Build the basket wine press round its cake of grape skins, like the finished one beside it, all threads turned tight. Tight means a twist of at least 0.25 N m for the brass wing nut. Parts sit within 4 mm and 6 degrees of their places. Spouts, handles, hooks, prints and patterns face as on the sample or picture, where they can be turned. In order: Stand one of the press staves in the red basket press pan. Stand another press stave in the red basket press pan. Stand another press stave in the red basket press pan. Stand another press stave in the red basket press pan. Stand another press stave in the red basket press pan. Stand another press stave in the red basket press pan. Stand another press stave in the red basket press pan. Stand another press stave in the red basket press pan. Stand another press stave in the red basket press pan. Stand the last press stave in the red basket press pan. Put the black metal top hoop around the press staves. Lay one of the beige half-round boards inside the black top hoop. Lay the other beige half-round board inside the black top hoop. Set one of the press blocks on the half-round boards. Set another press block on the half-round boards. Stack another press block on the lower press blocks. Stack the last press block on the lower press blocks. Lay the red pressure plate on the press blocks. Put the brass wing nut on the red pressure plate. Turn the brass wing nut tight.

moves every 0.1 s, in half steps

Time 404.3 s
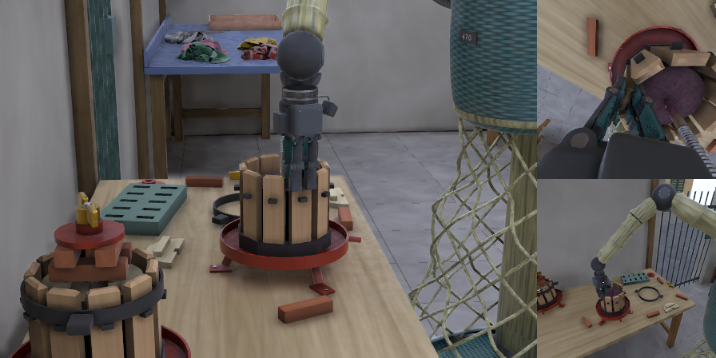C516 R516599604501600500463501593013e535458690

R502502501
R500502500
hold
R500502500500500500513
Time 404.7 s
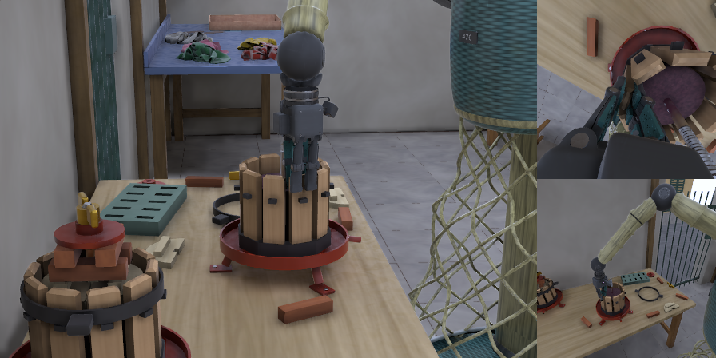C516 R516599604501600500463500593013e536458689

hold
hold
hold
R500496500
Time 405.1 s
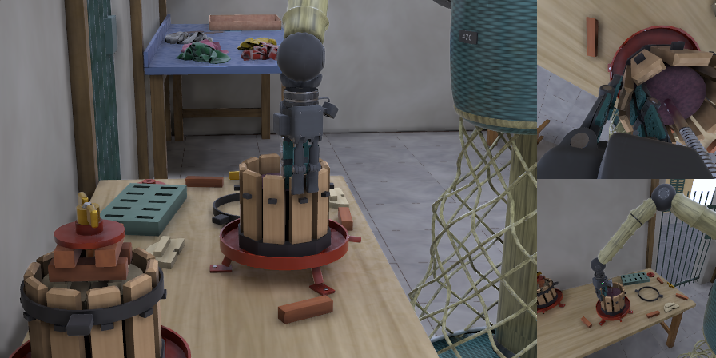C516 R516599604500600500463501593026e536458689

R500476500
R500452500
R502430501
R502416501500498500503e505454531
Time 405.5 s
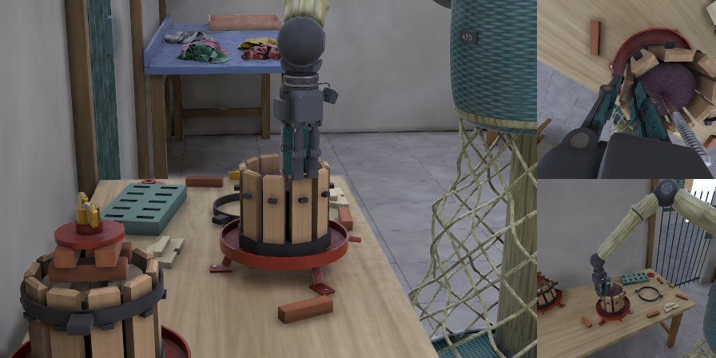C516 R516590604500600500463501593026e537452692

R497402505500494500500e504448539
R493396510501492498500e505446545
R491404520501492498500e503450548
R485420531500494500503e499456550
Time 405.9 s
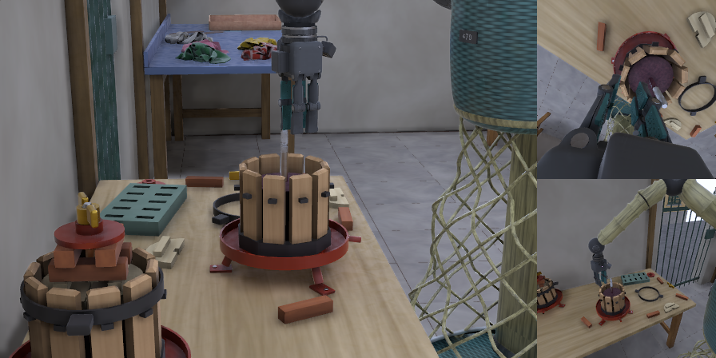C516 R515569607500600500459501591029e538440702

R476442544500494500500e491464555
R469460554501492498500e484472557
R461480566501492498500e479480558
R459498576502492501505e473486559
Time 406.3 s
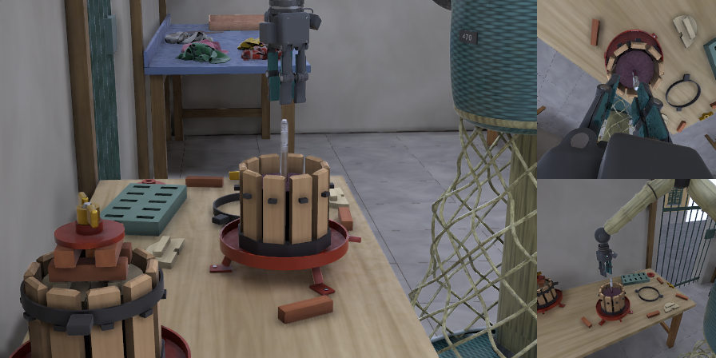C516 R508560618501600500454501589032e536434714

R453516587502490501500
R448532595500488500504
R442542603500486500500
R441546608500486500503e455514574
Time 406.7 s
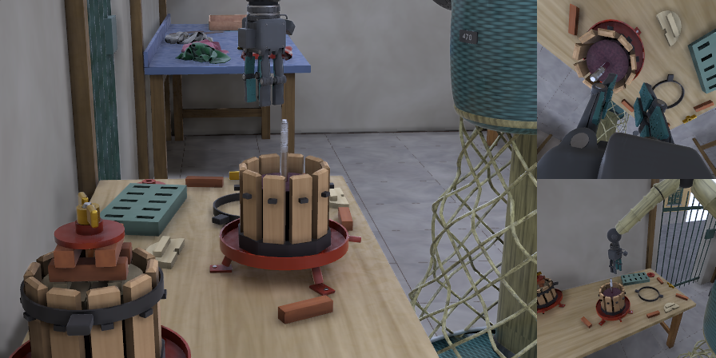C516 R497565638500600499446501584041e528433729

R440546610502486501500e453520577
R441548608502486501500
R445548603502486501500
R448552598502486501500
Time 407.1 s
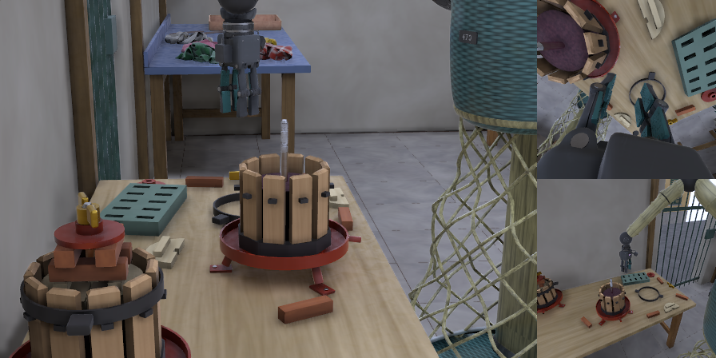C516 R484576662500600500437500578045e518437745

R452558589500488500500e461534558
R456568579500488500500e460542550
R462580568502488501500e462548530
R469586554502490501500
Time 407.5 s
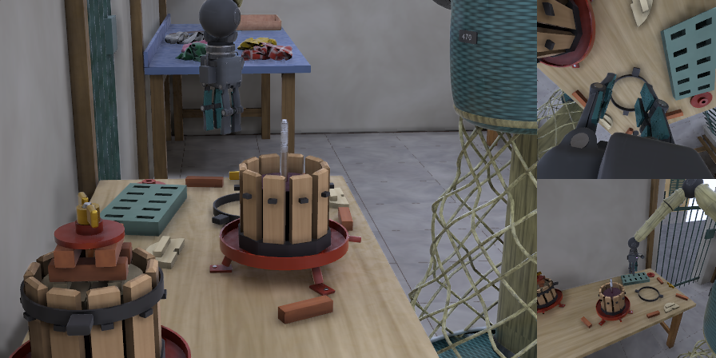C516 R475590679500600500430501572045e510446755

R477594543502492501500
R483602532500492500500
R489610519500492500500e466572479
R493610510500492503500e471572472
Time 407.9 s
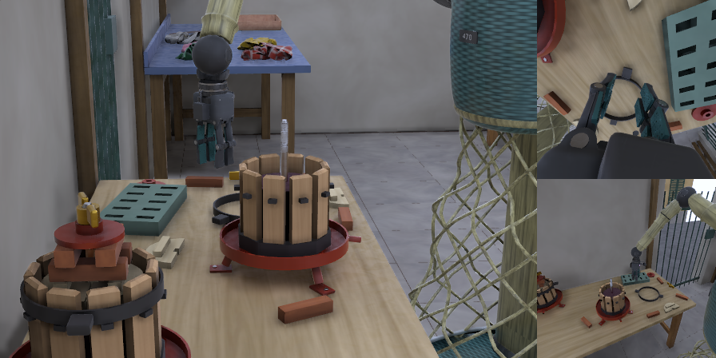C516 R470613687501600500426501567045e502460754

R499588504500494503500e479558471
R502556501
R501524498
R501508498
